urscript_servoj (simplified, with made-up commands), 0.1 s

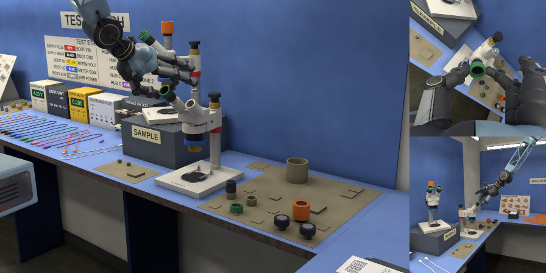R joints -13 19 -4 127 34 -16 28, 755 63 324, 74 -6 -67, 36 -81 47, 30, tips 0 -28 175, 30 95 176, 0 25 177, -30 95 176. Torso joints 625. Base. Camera -322 -855 599, 78 56 -29, 58 -82 -2
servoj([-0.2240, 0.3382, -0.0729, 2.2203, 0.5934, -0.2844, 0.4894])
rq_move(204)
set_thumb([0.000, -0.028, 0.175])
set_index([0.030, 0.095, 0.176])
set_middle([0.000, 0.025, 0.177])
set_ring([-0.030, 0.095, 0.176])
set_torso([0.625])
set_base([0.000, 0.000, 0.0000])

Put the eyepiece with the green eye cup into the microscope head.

servoj([-0.2146, 0.3545, -0.0643, 2.2098, 0.5834, -0.2899, 0.4981])
rq_move(229)
set_thumb([0.000, -0.005, 0.166])
set_middle([0.000, -0.009, 0.162])
set_ring([-0.030, 0.095, 0.175])
set_base([0.000, 0.000, -0.0003])
